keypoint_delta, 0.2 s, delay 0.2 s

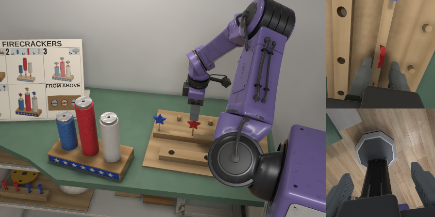R 573 531 555, 0 100 0, 93 0 -36, 94. L 127 757 895, 0 100 0, 17 0 98, 30. Base. Camera 894, 2 64 77, 100 -3 0

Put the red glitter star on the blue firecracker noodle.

R500500500 L501543501 B500500500
